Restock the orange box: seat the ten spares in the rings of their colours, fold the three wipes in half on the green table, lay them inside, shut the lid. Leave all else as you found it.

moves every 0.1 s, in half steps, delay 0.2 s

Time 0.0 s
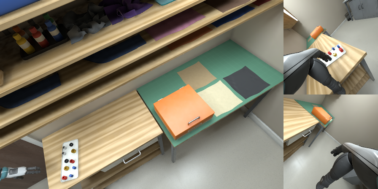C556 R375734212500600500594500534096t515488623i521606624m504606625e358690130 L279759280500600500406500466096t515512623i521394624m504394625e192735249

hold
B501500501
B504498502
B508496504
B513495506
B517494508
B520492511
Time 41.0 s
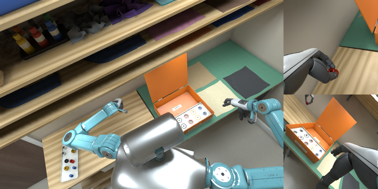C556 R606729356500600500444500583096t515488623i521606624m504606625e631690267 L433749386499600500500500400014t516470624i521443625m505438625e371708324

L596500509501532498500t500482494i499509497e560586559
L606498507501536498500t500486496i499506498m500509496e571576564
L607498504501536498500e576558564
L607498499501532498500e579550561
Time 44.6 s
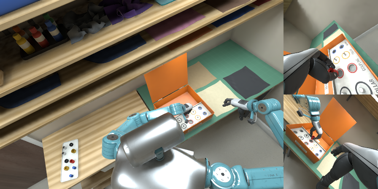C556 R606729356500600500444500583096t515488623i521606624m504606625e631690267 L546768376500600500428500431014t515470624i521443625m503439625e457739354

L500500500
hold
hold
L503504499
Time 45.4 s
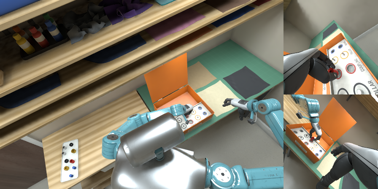C556 R606729356500600500444500583096t515488623i521606624m504606625e631690267 L547770375500600500428500431014t515471624i521443625m503438625e458740353

L500512500
L500512500
L500512500
L500510500
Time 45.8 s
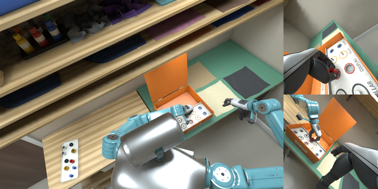C556 R606729356500600500444500583096t515488623i521606624m504606625e631690267 L547773375500600499428500431014t515471624i521443625m503438625e458740352

L500512500t501485496i499504499
L500512500
L500510500
L500510500
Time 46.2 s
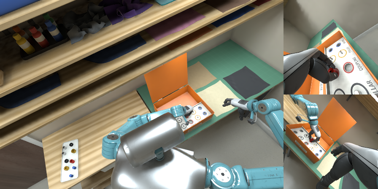C556 R606729356500600500444500583096t515488623i521606624m504606625e631690267 L547775376500600499428500431015t515470624i521443625m503438625e458741352

L500510500
hold
Lt500484495i500506498m501510496
hold
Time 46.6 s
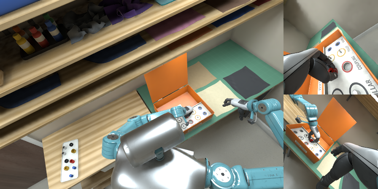C556 R606728356500600500444500583096t515488623i521606624m504606625e631690267 L547777375500600499428500431015t515470624i521442625m503438625e457742351

Lt500483494i500507497
Lt500484495i500506498m501509496
Lt500494498i500502499m501504498
Lt500501500i500499500m500499500
Lt500501500i499498500
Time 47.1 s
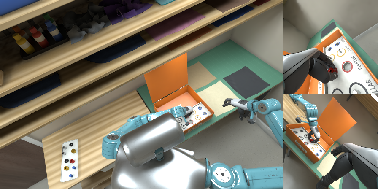C556 R606729356500600500444500583096t515488623i521606624m504606625e631690267 L547777375500600499428500431014t515470624i521443625m503438625e457742351

Lt500502500i499498500m500498500
Lt500502500i500498500m500498500
Lt500504500i500495500m500495500
Lt500509500i500487500m500491500
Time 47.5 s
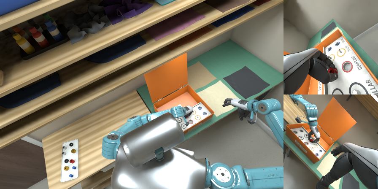C556 R606729356500600500444500583096t515488623i521606624m504606625e631690267 L547777375500600499428500431019t515473624i521440625m504436625e457742351

Lt500509500i500486500m500490500
Lt500508500i500488500m501492500
Lt500503500i500492500
Lt500498500i500497500
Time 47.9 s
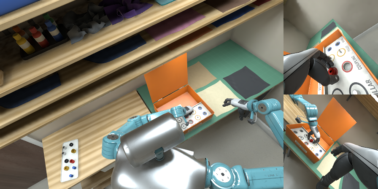C556 R606729356500600500444500583096t515488623i521606624m504606625e631690267 L547777375500600499428500431037t515480624i521428625m504428625e457742351

Lt501489499i500505500m500502500
Lt501481497i500512499m500506499
Lt502476494i500516497m500509498
Lt501484496
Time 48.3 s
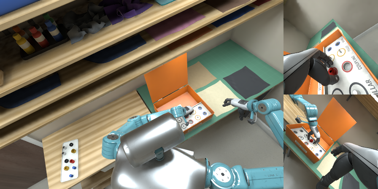C556 R606729356500600500444500583096t515488623i521606624m504606625e631690267 L547777375500600499428500431029t516473623i521429625m504427624e457742351

Lt499511503i500494502m500498502
Lt498516503i500489503m500496502
Lt498516503m500496502
Lt499511501
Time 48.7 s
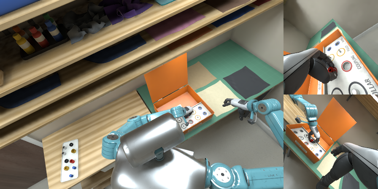C556 R606729356500600500444500583096t515488623i521606624m504606625e631690267 L547777375500600499428500431028t516474624i521431625m504430625e457742351

L498494499t500510500i500495500m500497500
L500474500i500497500
L492450503500498500500t501500500i500499500
L467430504500492500500t500495500i500501500
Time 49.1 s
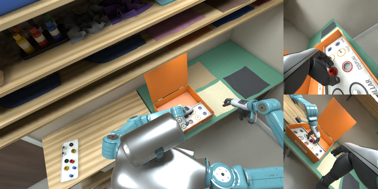C556 R606729356500600500444500583096t515488623i521606624m504606625e631690267 L547774376500600499428500431046t515487625i521425626m504427625e458741352

L439428510499486502500t500494500
L417440515499486502500e446488523
L405456516500484500500e431494517
L397472519502480501500
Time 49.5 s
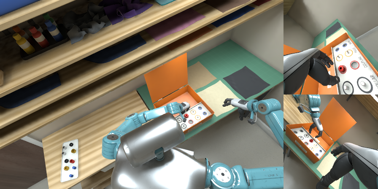C556 R606729356500600500444500583096t515488623i521606624m504606625e631690267 L538762377500600499432499426041t515482625i521426626m504426625e455739355

L394484517499476502500
L393490519499474502500t500499500
L393492519499474502500
L393492519499476502500
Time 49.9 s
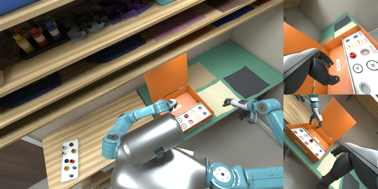C556 R606729356499600500444500583096t515488623i521606624m504606625e631690267 L514756381500600500446500416040t515481625i521426626m504426625e435740356

L393492519500476500500
L392494516500476500500e411486481
L393496514499478502500e410480478
L394496512499478502500e411476472
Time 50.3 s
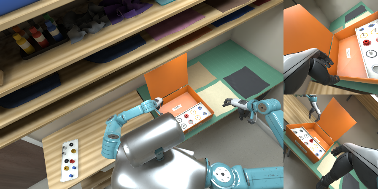C556 R606729356499600500444500583096t515488623i521606624m504606625e631690267 L495755384501600500460500408040t515481625i521426626m504426625e422739353

L393496510499476502500
L393498505499476502500
L392498503500476500500
L392500498502472501500
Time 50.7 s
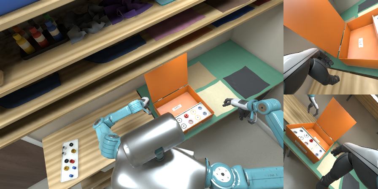C556 R606729356499600500444500583096t515488623i521606624m504606625e631690267 L472754387500600499476499403040t515481625i521426626m504426625e403735347

L393502496499470502500
L392502494499470502500
L402500494500472500500
L431500495500480500500e450416466
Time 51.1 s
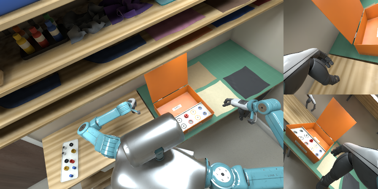C556 R606729356499600500444500583096t515488623i521606624m504606625e631690267 L449754386500600499496499400040t515481625i521426626m504426625e384725336

L454502498499486502500e467420486
L463502498499490502500e476424490
L463500498500490500500e481442484
L466500497500492500500e489492472
